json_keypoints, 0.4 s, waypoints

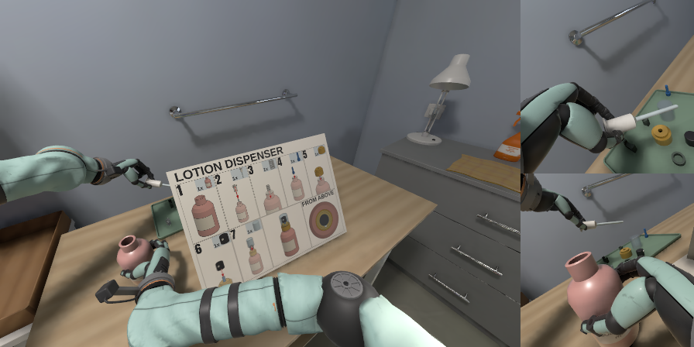R 461 347 63, 18 91 -36, 98 -19 1, 60, tips 13 4 104, 18 76 105, 3 76 105. L 644 407 152, 29 -32 -90, -95 -23 -22, 8, tips 13 -25 104, 13 -52 105, 5 -38 53. Base. Camera 236 15 463, 83 12 -54, 13 -99 -3
{"right": {"points": [438.8, 237.3, 106.1, 421.8, 354.8, 62.6, 499.9, 339.3, 63.3], "thumb": [13.0, 3.8, 104.5], "index": [17.7, 75.6, 105.3], "middle": [3.4, 76.2, 105.2]}, "left": {"points": [608.9, 445.1, 260.8, 630.4, 403.8, 149.3, 656.7, 410.1, 155.5], "thumb": [12.8, -24.7, 103.7], "index": [13.4, -52.0, 104.8], "middle": [5.5, -38.0, 52.8]}, "base": [0.0, 0.0, 0.000]}

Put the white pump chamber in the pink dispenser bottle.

{"right": {"points": [438.7, 237.4, 105.9, 429.0, 353.4, 62.5, 492.5, 340.8, 63.0], "thumb": [16.7, 50.7, 90.5], "index": [17.3, 43.0, 99.4], "middle": [4.0, 59.1, 103.1]}, "left": {"points": [571.9, 408.8, 311.2, 605.5, 390.5, 197.0, 623.7, 387.4, 204.6], "thumb": [13.9, -35.5, 100.6], "index": [14.7, -41.6, 101.3], "middle": [5.5, -37.5, 53.5]}}
